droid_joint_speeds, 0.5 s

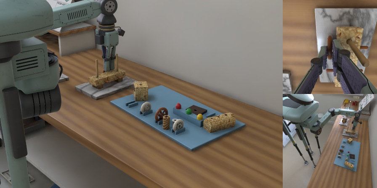R joints -81 103 82 89 77 98 -15, 668 316 75, 0 0 -100, 9 -100 0, 9. Torso joints 618. Base. Camera -169 -967 632, 56 72 -41, 79 -62 1

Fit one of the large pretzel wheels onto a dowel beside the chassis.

[0.00, 0.00, 0.00, 0.00, 0.00, 0.00, 0.00, 0.89, 0.000, 0.000, 0.000, 0.000]
